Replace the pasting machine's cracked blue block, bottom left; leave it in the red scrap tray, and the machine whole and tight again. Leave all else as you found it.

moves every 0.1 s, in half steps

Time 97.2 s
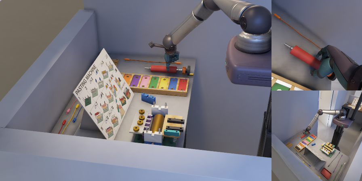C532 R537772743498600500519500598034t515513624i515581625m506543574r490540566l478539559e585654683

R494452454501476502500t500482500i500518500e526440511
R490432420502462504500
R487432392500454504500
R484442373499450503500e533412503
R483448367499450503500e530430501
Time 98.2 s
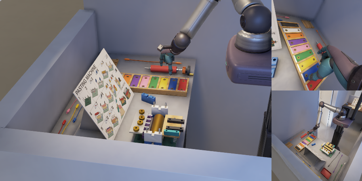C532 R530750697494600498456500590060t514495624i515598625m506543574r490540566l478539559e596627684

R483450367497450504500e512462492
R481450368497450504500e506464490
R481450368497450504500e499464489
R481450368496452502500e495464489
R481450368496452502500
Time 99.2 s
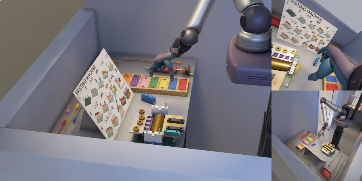C532 R522730641496599490408500539060t514495624i515598625m506543574r490540566l478539559e591611678

R486494381496454502500
R488538407498464501500e451556510
R492584446498478501500e461608525
R497618477e474640533
R501634493e482652527
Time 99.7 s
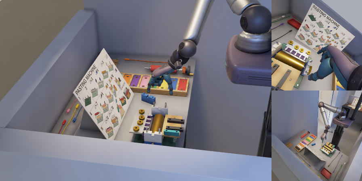C532 R519743627498599488402500520060t514495624i515598625m506543574r490540566l478539559e581623680

R503628496e491642518
R504612498e497618511
R505580497e503582505
R504544498
hold
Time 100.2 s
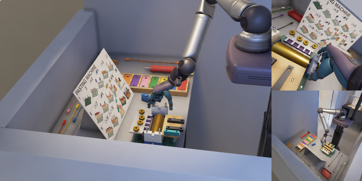C532 R519761627497599488402500520060t514495624i515598625m506543574r490540566l478539559e580646682

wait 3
Rt500507500i500489500
hold
Rt500506500i500496500
Rt500502500i501500500
Rt501512501i501489500m500500499r500500499l501500499
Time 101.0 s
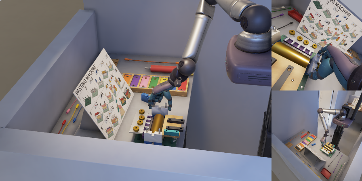C532 R519762627497599488402500520050t515502624i515590625m506543574r490540566l478539559e580647682

Rt501523500i501476499m500500497r500500497l501500497
Rt502531498i502469497
Rt501529498i502471497m500500497r500500497l501500497
R502482499m500500497r500500497
R502456499i502473497m500500497l500500498
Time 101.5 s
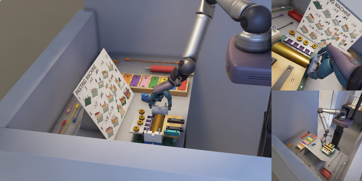C532 R519760627497599488402500520047t514503624i515588625m506543569r490540561l479539555e580646682

R502420499t502528498m500500497r500500497l500500498
R502392499t502527498i502474497m500500497l500500498e504390491
R501374502m500500497r500501497l500501498e512366485
R500366504t502526498i502475498m500500497l500501498e518354473
R493406517i502476498m500501498e517388476
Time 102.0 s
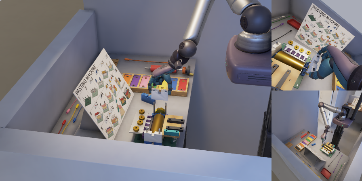C532 R519737628497599488402500520047t515503624i515588625m506544564r490540557l478540552e582624680

R481480541t501525499i501477498m500501498r500501499l500501499e512464494
R469550561t501524499m500501499l500501499e504538512
R463590573t501523499i501478499r500501499e500580522
R466608569e498600523
R472618559r499501499e498616519
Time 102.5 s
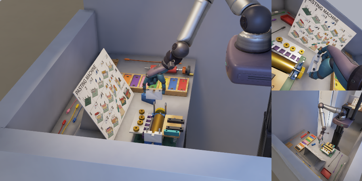C532 R512749640498599488402500520048t515503624i515588626m506545563r490542556l478541551e583627681

R482622543t502526499i502474498r499502499e500624513
R490622525t502528498i502473497
R497608511i502472497
R501588502t501529498
R502560499t501528498
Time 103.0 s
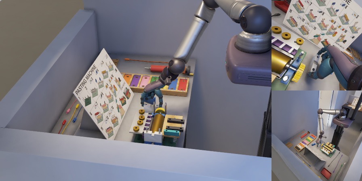C532 R510772645498599488402500520048t515503624i515588626m506545563r490543556l478542551e583651683

R504532498i502473497
R502512499
hold
Rt501526498i502475498
Rt501525498i502476498
Rt500519500i501483500
Rt500507500i500494500
R502504499t500499500i500501500
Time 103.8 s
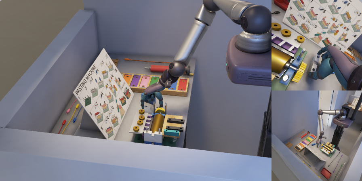C532 R510774645497599488402499520049t515502624i515588625m506545563r490543556l478542551e583655682

R502502499t500497500i500503500
R501490497t500495500i500504500
R503450496t500492500i500510500m500499505r500498504l500499504
R503406496t500496500i500507500m500498507l500499503e499412507
R502376495m500499507r500498506l501498506
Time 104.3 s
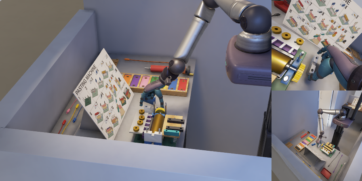C532 R510771645497599488402500520061t515494624i515598625m506544566r490542558l478541553e583648683

R502370486m500500506l501500503
R502390452t500501500r500500504l500500503
R502416416r500500502l500500502e460426475
R501446385m500500501r500500502e446470474
R501462371r500500502
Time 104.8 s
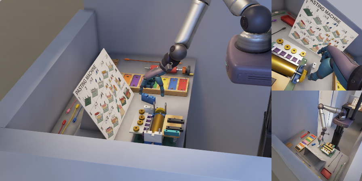C532 R510747634497599488402500520060t515496624i515598625m506543573r490541564l478540558e577629679

R502472364l501500501
R504476363e413514457
R504476363l501499501e413522453
R504476363e413528448
R502476364e407526438
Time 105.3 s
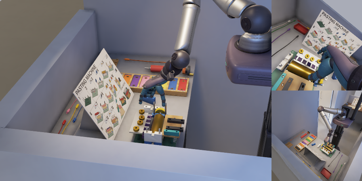C532 R510742605497599488402500520060t515496624i515598625m506543574r490541566l479539560e560632671

R503480366e407532429
R502506377e411552424
R504538394e423574429
R503576431
R502600465e471598465
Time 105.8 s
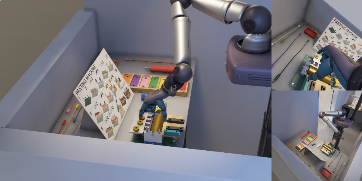C532 R510745581498599488402500520060t515496624i515598625m506543574r490541566l479539560e542643656

R502604490e489592479
R504588498
R503556501
hold
hold
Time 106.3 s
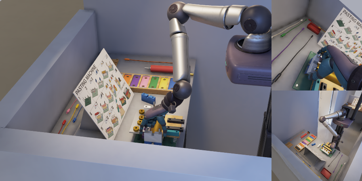C532 R510761579497599488402500520060t515496624i515598625m506543574r490541566l479539560e541657653

hold
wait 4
R504500503
hold
hold
hold
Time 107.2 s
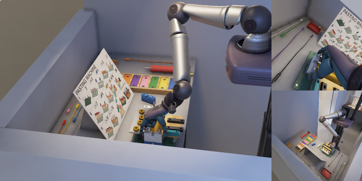C532 R510762580497599488402500520060t515496624i515598625m506543574r490541566l479539560e541657653

Rt500506500i500494500
Ri500489500
Rt500506500i500495500
Rt500506500i500496500
Rt500507501i501495501
Rt500517500i501482500m500500498r500500498l500500498
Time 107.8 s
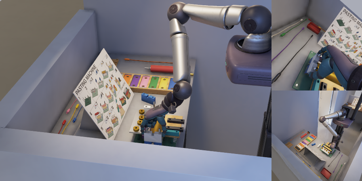C532 R510762580497599488402500520049t515503624i515590626m506543574r490541566l479539560e541657653

Rt501528499i502472498m500500497r500500497
Rt502530498i502470497m500500497r500500497l501500497
R500494500t502530497i502470496m500500497r500500497
R500472500m500500497r500500497l501501497
R500442500m500500497r500500497
